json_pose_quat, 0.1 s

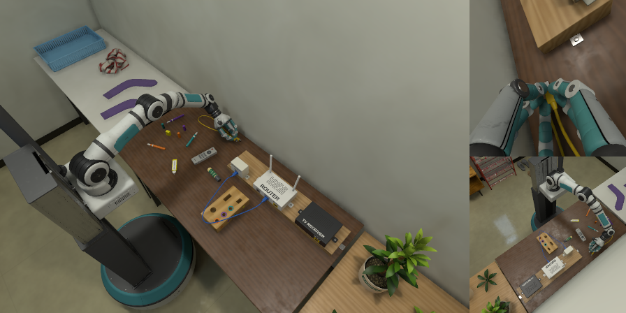R 764 -82 817, 6 -74 -67, -6 67 -74, 16, tips 0 -14 147, 14 -5 147, 12 11 149, -14 11 149, -14 -5 147. Base. Camera 66 -902 2049, 39 46 -80, 72 -70 -5
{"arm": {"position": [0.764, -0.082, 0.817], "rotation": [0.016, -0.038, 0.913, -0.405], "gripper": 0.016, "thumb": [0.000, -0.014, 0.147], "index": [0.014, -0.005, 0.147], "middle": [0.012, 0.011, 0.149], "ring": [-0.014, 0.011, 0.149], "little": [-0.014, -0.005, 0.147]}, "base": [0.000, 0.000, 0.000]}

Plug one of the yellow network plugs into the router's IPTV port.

{"arm": {"position": [0.763, -0.083, 0.831], "rotation": [0.015, -0.037, 0.913, -0.405], "gripper": 0.001, "index": [0.015, -0.005, 0.147], "middle": [0.001, 0.008, 0.144], "ring": [-0.004, 0.008, 0.145]}}
